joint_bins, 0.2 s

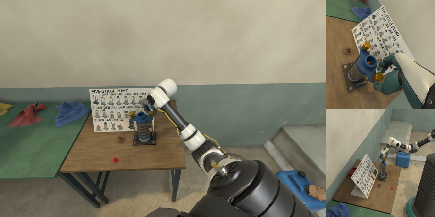R joints 22 33 104 33 -86 5, 520 -383 242, 0 1 -100, 100 4 0, 32, tips 14 23 124, 24 70 126, 6 70 125, -10 40 65, -21 38 57. Torso joints 444. Base. Head -42 41. Camera 54 -62 756, 57 -50 -65, -67 -75 0

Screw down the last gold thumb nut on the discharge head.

143 141 103 190 122 46 86 128 128 128 128 128 128 128 128 128 128 128 128 128 128 129 128 128 128 128 128 128
